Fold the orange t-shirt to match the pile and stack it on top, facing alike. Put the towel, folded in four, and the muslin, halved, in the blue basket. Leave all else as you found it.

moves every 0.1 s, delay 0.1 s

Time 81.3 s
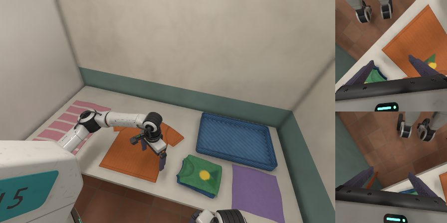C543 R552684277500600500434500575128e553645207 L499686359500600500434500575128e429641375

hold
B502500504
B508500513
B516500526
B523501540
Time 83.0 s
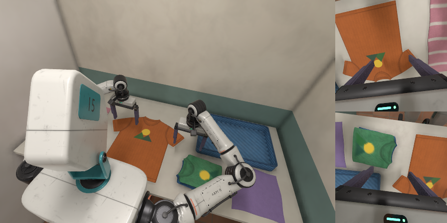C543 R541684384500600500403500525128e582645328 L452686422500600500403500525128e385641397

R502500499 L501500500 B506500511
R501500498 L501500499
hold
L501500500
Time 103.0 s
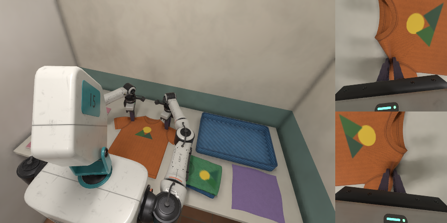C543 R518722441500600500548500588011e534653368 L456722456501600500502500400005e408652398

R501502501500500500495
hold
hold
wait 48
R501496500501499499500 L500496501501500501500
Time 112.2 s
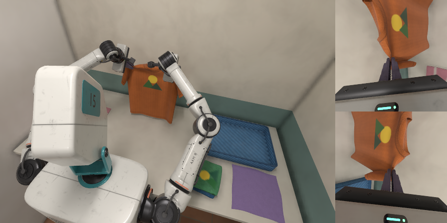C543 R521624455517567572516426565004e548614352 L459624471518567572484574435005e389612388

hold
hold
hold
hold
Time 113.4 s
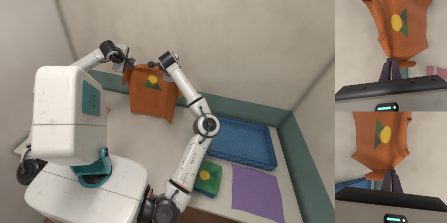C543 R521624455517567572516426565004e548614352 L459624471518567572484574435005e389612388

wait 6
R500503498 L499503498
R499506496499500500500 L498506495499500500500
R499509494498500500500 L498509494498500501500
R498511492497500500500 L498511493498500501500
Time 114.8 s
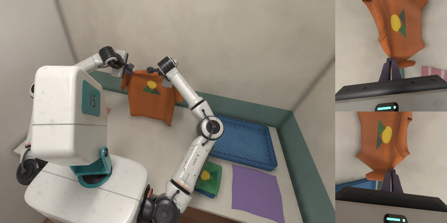C543 R520632450516571569515430569004e553616351 L457632465517571569482571432005e384615388

R497515487497500500500 L497515487497501501500
R496516486497499500500e508501495 L495516486497500501500
R496518483496499500500 L495517483497500502500
R495519480496499500500 L495519481497501502500
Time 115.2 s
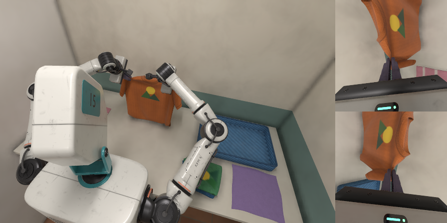C543 R518640443516574565515433572004e556617349 L456640458516574566480568429005e380617388

R494520479496499500500 L494520479496501502500
R493520478496499500500 L493520477496501502500
R493521476496499501500 L493521476496501502500
R493522474495499501500 L493522475496501502500
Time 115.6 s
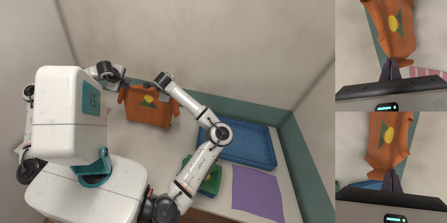C543 R515649433514577562514437576004e561620347 L453649448515577562477563426005e374619388

R494522474495499500500 L493522474496501502500
R493522474495499500500 L492523474495501502500
R493523474495499500500 L492523474495501502500e490504498
R493523475495499500500 L493523475495501503500e492502498
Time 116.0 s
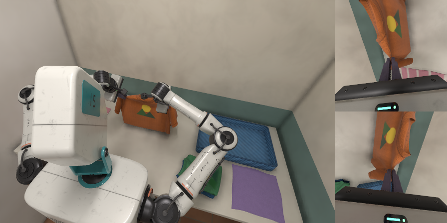C543 R513657423513581557513441580004e564622345 L451658438514581557475559423005e370621388

R493523475495499500500 L494522476496501503500
R494523476495499501500 L494522476496501502500
R494522477494499501500 L493523477495501502500
R494522478494499500500 L493523477495501502500
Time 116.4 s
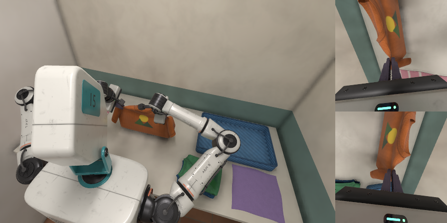C543 R510669411512585551511448584004e568626343 L448669426513585551472552420005e366624387

R494523477494499500500 L493523477495502503500
R494524477495499501500 L493523477495502503500
R494524477495498501500 L494524477494501502500
R494525477494498501500 L494525478494501502500
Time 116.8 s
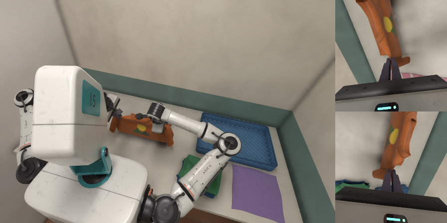C543 R508679401510589545510454588004e570629343 L446679416511589544468545417005e364627387

R494524478494499501500e501505500 L494525478495502503500
R494524478494499500500 L493524477495502503500
R494523478494498500500 L493523478494501502500e498505500
R494523478494498501500 L494523478494501502500e498506501
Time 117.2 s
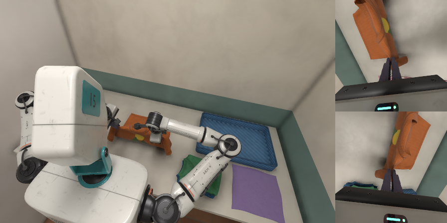C543 R505690391509592537508462592004e571632343 L443690406509593537465538414005e362630387

R494523479494499501500 L495523479495502502500e499506501
R494522479494499501500 L495522480495502502500
R494520480494498501500 L494520481495501502500
R495519481495498501500 L494519481495501502500
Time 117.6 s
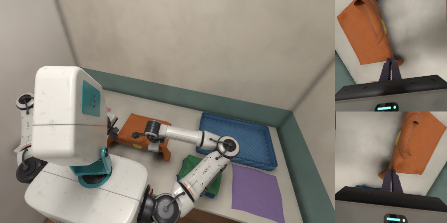C543 R503699381507595529506470595004e571636344 L441699397507595530462530413005e362634388

R495519482495499501500 L495519482495502502500
R495519482494499501500 L495519482494502502500
R495519482494498501500 L495518481494501502500
R495519481494498501500 L495518481495501502500
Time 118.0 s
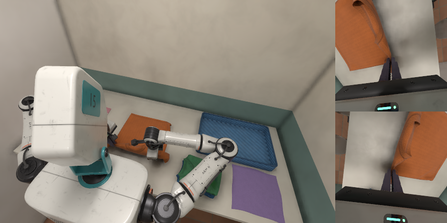C543 R501708373505597522504478597004e571640345 L439708388505598522459522411005e362637389

R495518482494498501500 L495518482495502502500
R496517483495498501500 L495518483494502502500
R496515484495499501500 L495515485495501502500
R496513487496499501500 L496513486496501501500
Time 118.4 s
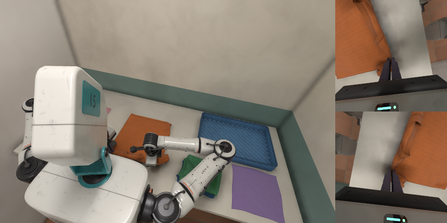C543 R499715366504599514502486599004e571645346 L437715381503599514457514411005e363641390

R497510490497499501500e501502500 L497510489497501501500
R498507492497499501500 L498508493497501501500
R500504496 L499504497
R500502499
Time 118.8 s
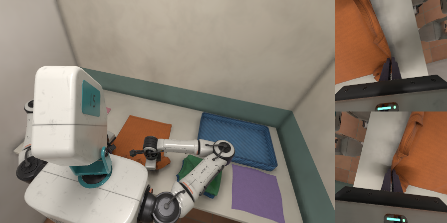C543 R499719362502599510501490599004e571646346 L436719377502599510455510411005e363643390

R500500500
hold
hold
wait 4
R500500499499500500506 L500500498499500500505
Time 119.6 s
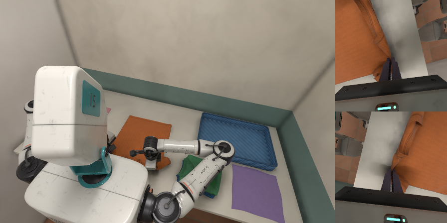C543 R498719362502599510501490599004e571646346 L436719377503599510455510411005e362643390

R499500497498500501516 L499500497498500501515
R499500496497500501500 L499500497497500501500
R499500495496500501523 L499500495496500501523
R498500494495500501500 L498500494496500501500
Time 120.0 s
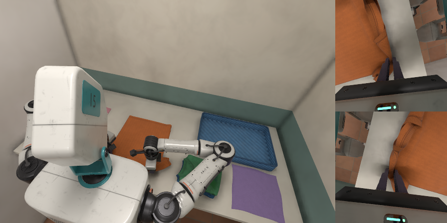C543 R498719361501600506501494600029e571646346 L436719376502600506455506411028e362644390

R498500493495500501508 L498500493495500501508
R498500492495500501500 L498500491495500502500
R497500491495500502508 L497500490495500502509e501499501
R498500492496500502500 L497500492496500501500e500497499
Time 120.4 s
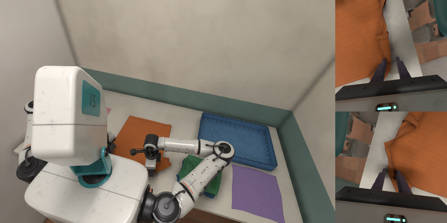C543 R497719357499600498501502600045e572647346 L435719372499600498455498411045e363644390

R498501493497500501500 L498501494496500501500
R499500496498500500500
hold
R500500500
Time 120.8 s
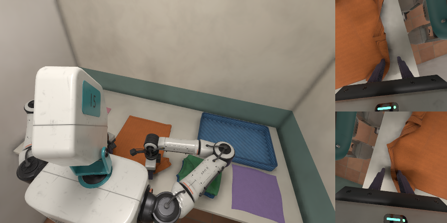C543 R497719355499600495501505600045e572648346 L435719371499600495455495411045e363644390

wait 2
R499500497499500500500 L499500497499500500500
R499500494498500501500 L498500493498500500500
R498500491497500501500 L497500491497500501500
R498500489496500501500 L496500490496500501500
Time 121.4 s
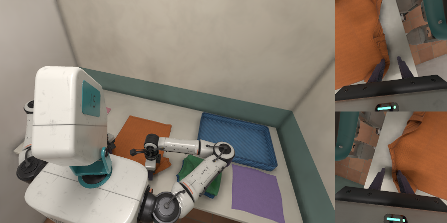C543 R496719353498600492501508600045e572648345 L434719368498600492455492411045e362644390

R498500488496500501500 L495500489496500501500
R498500487496500501500 L495500487496500501500
R498500487495500501500 L496500487496500502500
R498501488495500501500 L496500489496500501500
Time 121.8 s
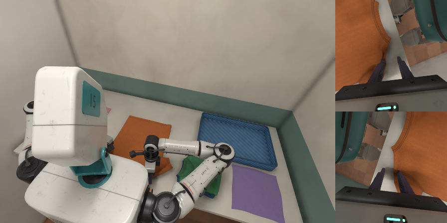C543 R496719347497599486501514599045e572649345 L432719363496599486456486412045e362645390

R498501490496500501500 L495500490496500501500
R499499491497500501500 L495500492497500501500
R500497493 L496497494497500501500
R501494494499500501500 L497494495
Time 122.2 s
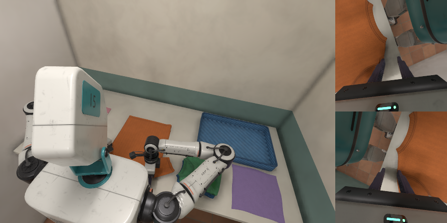C543 R495718343495598481501519598045e573650345 L430718359495598481456481412045e361645389

R502490495 L497491497499500500500
R503488497499500500500 L496488499
R503485500 L496485502
R504483503501501499500 L497483505501499500500
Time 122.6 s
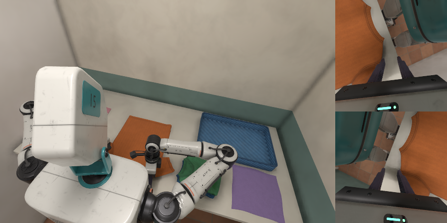C543 R496713342495598480501520598045e574647343 L429713359496598480456480413045e358643388

R506480506503501499500 L498480508503499500500
R508478508503501499500e503484493 L499478511504499500500
R508477511504502498500e502482494 L499476513504498499500
R508477512505502498500 L499476514505498499500
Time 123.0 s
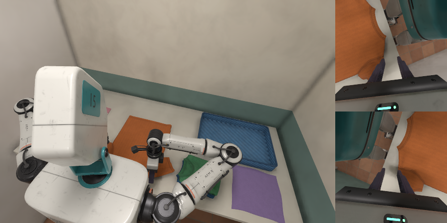C543 R499703346496599486503514599045e575641340 L428703363497599486458486411045e356638385

R508478511505502498500 L499478514505498499500
R507480510504502498500 L500481513504498499500
R505484509503501499500 L499485510503499500500e497490496
R503489506502501499500 L500489507503500500500
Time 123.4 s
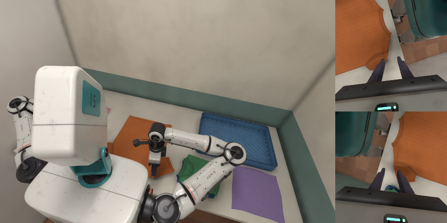C543 R502695350498600492506508600045e576636338 L427695369498600492460492409045e354633383

R503494503 L500494504
hold
hold
hold
R501501501500502500500 L504500504501496500500
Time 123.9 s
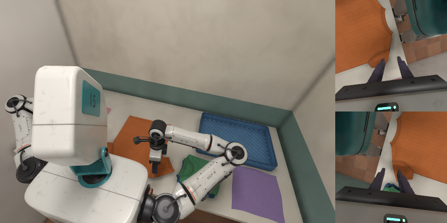C543 R503693351499600493507507600045e576635338 L427693370498600494460493409045e354632383

R503502503501505500500 L509501510502493500500
R505503504501507499500 L512501514502492500500
R507503504501508499503 L514501516502490499500
R507502505501510499500 L516500518503488499500
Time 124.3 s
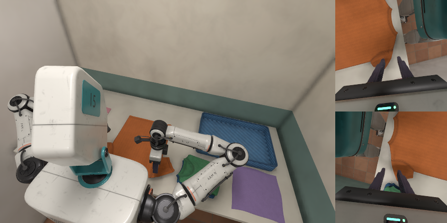C543 R504694352499600494515506599045e577636336 L431693374499600496469496405045e358632385

R508503505501511499500 L517500520504487499500
R509503506502512499500 L519501523504486499500
R509504507502513499500 L521501524504486499503e517493506
R509504507501513499500 L522500524505485498500
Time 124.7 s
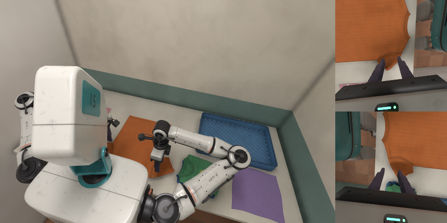C543 R508695355499600497532503595048e579636333 L439694384500600500490500401045e365630388

R509504507501513499500 L522500525505484498500
R509504506502513499500 L523501526504483498500
R509505506502514500500e504499491 L524501526504483497500
R509505507501514500500 L525501525505484497500
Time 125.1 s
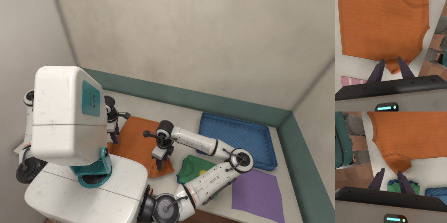C543 R512697358500600499550501586048e581637330 L449694395501600507515507401048e374628391

R508504507501513500503 L524501524505484497500
R507505506501512500500 L524501523505484496500
R506505506501511499500 L524501522504485496500
R505505506500511499500 L524501520504486496500
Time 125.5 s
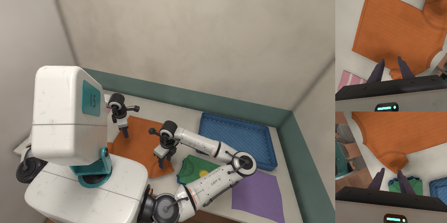C543 R515699361500600500566500575048e583638328 L459695406503599514539512409048e383628394

R505506505500511500500 L523501518504486496500
R505507505500512500500 L524502516504487496500
R505508506500512500500 L525503514503488496500
R504509506501512500500 L527505514503487496500
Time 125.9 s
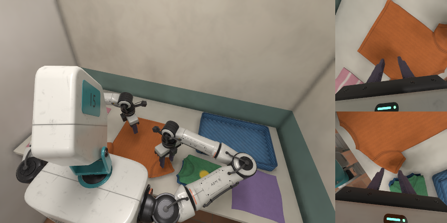C543 R517702364500600500579500562051e583640328 L469695414505598520557514419048e393628395

R504509505501512500500 L529508513503486496500
R504510506500512500500 L531509513504487495500
R504510506500512500500 L533510513504487495500
R504510505500512500500 L534512512504486495500
